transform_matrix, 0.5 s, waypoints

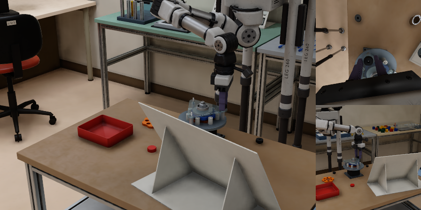R 617 101 919, 0 0 -100, 96 29 0, 33. Base. Camera 2000 778 1591, -75 -52 -40, -56 83 -1
matrix: -0.293 0.956 -0.002 0.617 0.956 0.293 0.002 0.101 0.002 -0.001 -1.000 0.919; gripper: 0.033
base: 0.000 0.000 0.000

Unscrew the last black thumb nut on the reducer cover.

matrix: -0.214 0.977 -0.002 0.617 0.977 0.214 0.001 0.101 0.002 -0.002 -1.000 0.919; gripper: 0.000
